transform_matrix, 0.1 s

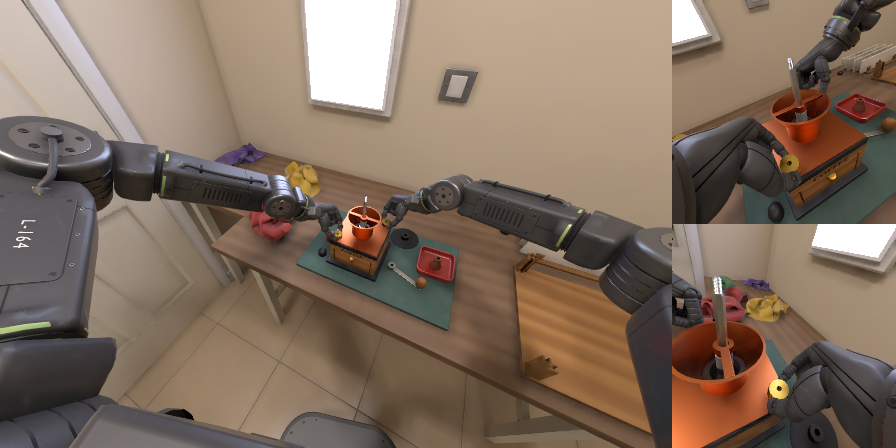R 613 -48 127, -18 37 -91, 91 42 -1, 11, tips 12 21 104, 14 53 105, 6 37 53, -8 35 48, -18 34 43. L 541 85 129, -16 -40 -90, -93 36 0, 10, tips 14 -23 104, 13 -55 105, 6 -37 53, -8 -35 47, -18 -35 43. Base. Camera 135 14 574, 70 13 -70, 18 -98 0
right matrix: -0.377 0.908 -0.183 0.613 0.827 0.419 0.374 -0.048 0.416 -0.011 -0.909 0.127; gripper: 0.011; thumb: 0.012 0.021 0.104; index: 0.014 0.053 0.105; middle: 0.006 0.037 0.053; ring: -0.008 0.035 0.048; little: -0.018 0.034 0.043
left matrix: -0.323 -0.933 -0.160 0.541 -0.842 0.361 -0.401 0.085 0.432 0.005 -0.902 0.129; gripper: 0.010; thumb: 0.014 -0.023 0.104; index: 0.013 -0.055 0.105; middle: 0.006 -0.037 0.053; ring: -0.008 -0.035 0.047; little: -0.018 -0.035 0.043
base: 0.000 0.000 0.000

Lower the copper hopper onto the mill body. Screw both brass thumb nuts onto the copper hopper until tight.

right matrix: -0.019 1.000 -0.018 0.611 0.902 0.025 0.432 -0.047 0.432 -0.008 -0.902 0.127; gripper: 0.000; thumb: 0.014 0.037 0.100; index: 0.015 0.039 0.100
left matrix: -0.324 -0.932 -0.160 0.541 -0.842 0.361 -0.401 0.086 0.432 0.005 -0.902 0.130; gripper: 0.000; thumb: 0.012 -0.037 0.100; index: 0.015 -0.041 0.101; ring: -0.008 -0.035 0.048
